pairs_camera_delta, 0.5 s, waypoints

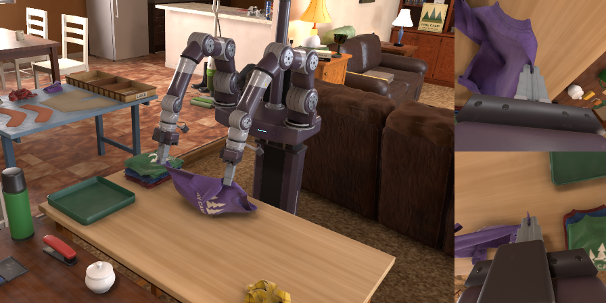R -255 36 1689, -20 96 18, -80 -27 54, 4. L 3 106 1553, -19 96 21, -26 15 -95, 4. Base. Camera 1711, 5 -91 -40

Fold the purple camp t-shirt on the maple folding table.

R: position x=+11 y=-40 z=+1 rotation rx=-5.8 ry=+19.2 rz=+4.3 grip=-1 | L: position x=+19 y=-33 z=-11 rotation rx=-3.8 ry=+5.2 rz=+2.4 grip=-1 | base forward=+0 left=+0 turn_left=+0.0
